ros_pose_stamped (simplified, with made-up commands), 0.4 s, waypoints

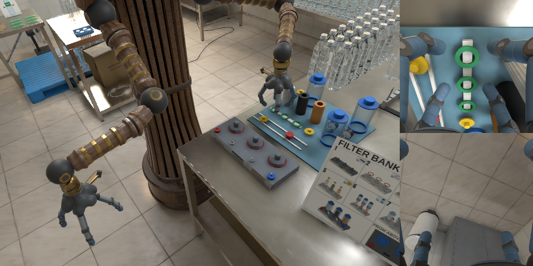R 624 -553 -6, 0 0 -100, 99 -17 0, 195, tips 0 -110 179, 109 0 179, 0 109 179, -109 0 179. L 480 425 63, 1 1 -100, -82 57 -1, 87, tips 0 53 179, 53 0 179, 0 -53 179, -53 0 179. Base. Camera 1322 -324 924, -68 26 -69, 43 90 -8
right_pose: {position: {x: 0.6239, y: -0.5525, z: -0.0057}, orientation: {x: 0.766, y: 0.643, z: 0.002, w: 0.001}}
right_gripper: {position: 0.1954}
right_thumb: {thumb_x: 0.0000, thumb_y: -0.1096, thumb_z: 0.1789}
right_index: {index_x: 0.1094, index_y: 0.0000, index_z: 0.1790}
right_middle: {middle_x: 0.0000, middle_y: 0.1094, middle_z: 0.1790}
right_ring: {ring_x: -0.1094, ring_y: 0.0000, ring_z: 0.1790}
left_pose: {position: {x: 0.4800, y: 0.4250, z: 0.0633}, orientation: {x: -0.463, y: 0.886, z: 0.000, w: 0.006}}
left_gripper: {position: 0.0870}
left_thumb: {thumb_x: 0.0000, thumb_y: 0.0534, thumb_z: 0.1789}
left_index: {index_x: 0.0529, index_y: 0.0001, index_z: 0.1788}
left_middle: {middle_x: -0.0002, middle_y: -0.0532, middle_z: 0.1787}
left_ring: {ring_x: -0.0533, ring_y: -0.0003, ring_z: 0.1791}
base: {forward: 0.0000, left: 0.0000, turn_left: 0.000}

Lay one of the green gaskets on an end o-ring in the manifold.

right_pose: {position: {x: 0.6251, y: -0.5529, z: -0.0068}, orientation: {x: 0.766, y: 0.643, z: 0.001, w: 0.001}}
left_pose: {position: {x: 0.4736, y: 0.4294, z: 0.0522}, orientation: {x: -0.463, y: 0.886, z: 0.004, w: 0.003}}
left_index: {index_x: 0.0530, index_y: 0.0002, index_z: 0.1787}
left_middle: {middle_x: -0.0002, middle_y: -0.0533, middle_z: 0.1786}
left_ring: {ring_x: -0.0534, ring_y: -0.0003, ring_z: 0.1790}
